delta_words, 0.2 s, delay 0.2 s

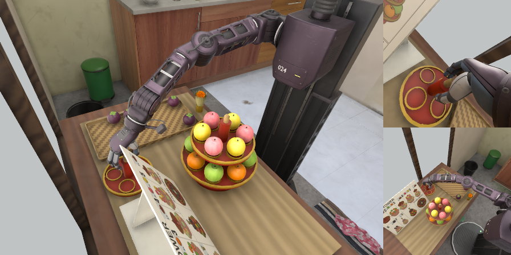R -166 573 464, 0 100 0, -76 0 -65, 45, tips 13 9 105, 20 67 105, 5 67 105, -9 34 55, -18 33 50. Base. Camera 659, 4 67 74, 100 -6 0

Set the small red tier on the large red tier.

R down 8 close 3t500502500i499500500m500500500r500500499l500500500
